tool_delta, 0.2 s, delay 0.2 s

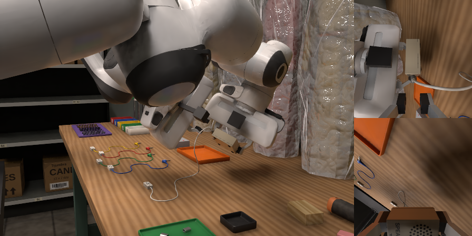R 138 195 846, -47 88 -6, 79 39 -48, 60. L 62 139 818, 72 60 34, -55 80 -25, 19. Camera 1063, 0 15 99, 100 0 0

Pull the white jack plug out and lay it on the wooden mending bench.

R500500500500500500490 L502500518500500500500
